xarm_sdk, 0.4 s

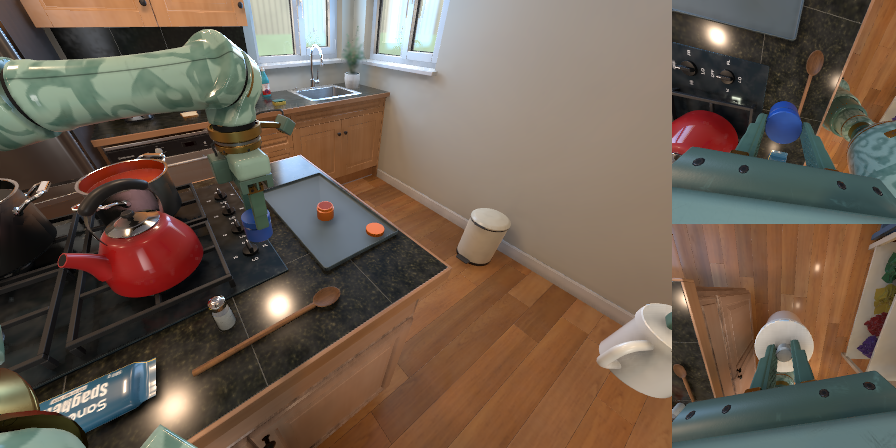R 409 -289 248, 0 -1 -100, -34 -94 1, 20. L 408 291 248, -1 0 -100, -57 -82 1, 47. Base. Head 21 39. Camera 133 32 508, 72 28 -63, 37 -93 0
right.set_servo_cartesian([409.5, -288.8, 248.4, 179.7, -0.1, -19.9])
right.set_gripper_position(155)
left.set_servo_cartesian([407.8, 291.0, 247.9, 179.5, 0.5, -34.9])
left.set_gripper_position(365)
base.move(0.0, 0.0, 0.0)
head.move(21.5, 39.0)

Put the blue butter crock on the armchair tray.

right.set_servo_cartesian([410.0, -289.1, 248.9, 179.7, -0.1, -19.9])
right.set_gripper_position(0)
left.set_servo_cartesian([408.7, 290.6, 248.3, 179.5, 0.5, -34.9])
left.set_gripper_position(287)
base.move(-81.7, 54.6, 0.3)
head.move(21.4, 39.0)
